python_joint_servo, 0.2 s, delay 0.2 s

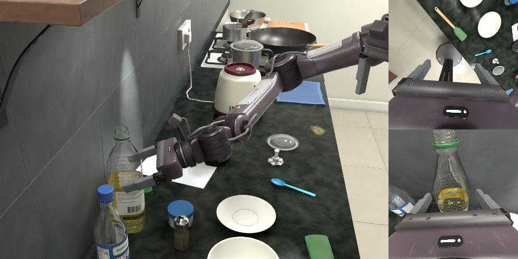R joints 50 50 -63 78 8 -53 78, 739 -424 1066, 80 -49 -34, -52 -86 1, 110. L joints 161 2 -119 100 -47 65 -165, 374 -50 1304, 0 0 -100, 0 -100 0, 110. Torso joints 829. Camera 1090 353 1635, -50 -73 -48, -83 56 0
right.servo_j([0.869, 0.870, -1.099, 1.356, 0.145, -0.931, 1.357])
right.gripper.move(0.110)
left.servo_j([2.809, 0.039, -2.082, 1.746, -0.812, 1.137, -2.872])
left.gripper.move(0.110)
torso.move(0.829)

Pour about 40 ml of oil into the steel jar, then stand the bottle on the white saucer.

right.servo_j([0.893, 0.811, -1.097, 1.225, 0.139, -0.856, 1.345])
left.servo_j([2.810, 0.041, -2.080, 1.747, -0.812, 1.137, -2.871])
